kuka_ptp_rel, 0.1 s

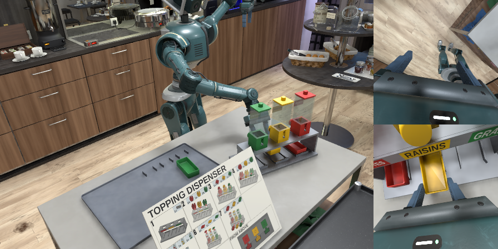R joints 76 50 -100 90 -138 70 97, 569 -363 57, 44 -39 -81, -66 -75 0, 55. L joints 155 65 -114 116 -50 111 -128, 300 291 430, 0 0 -100, 0 -100 0, 110. Torso joints 493. Base. Camera 783 -1552 831, -39 77 -50, 90 42 -6

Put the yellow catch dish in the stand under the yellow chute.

R: PTP_REL {A1 -0.02, A2 -0.06, A3 0.05, A4 -0.89, A5 0.22, A6 -0.74, A7 -0.82}
R: GRIP(50.4)
